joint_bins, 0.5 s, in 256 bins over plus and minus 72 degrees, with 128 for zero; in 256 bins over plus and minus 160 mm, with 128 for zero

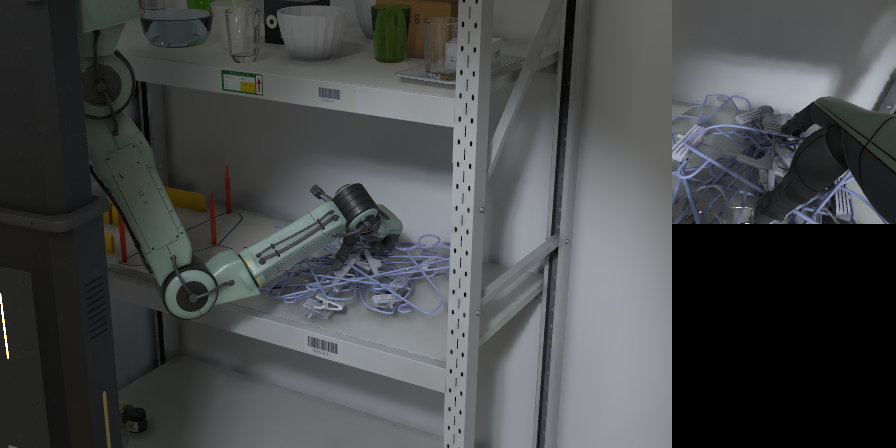R joints 43 13 102 42 -78 -11, 601 -238 84, 31 42 -86, 93 -33 17, 115, tips 19 -12 148, 30 119 151, 9 126 150, -13 48 79. Torso joints 564. Base. Camera -1273 -1101 901, 84 41 -35, 44 -90 -1

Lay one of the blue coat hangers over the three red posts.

128 128 128 128 128 128 225 128 135 129 128 123 129 128 122 128 128 128 128 128 128 128 128
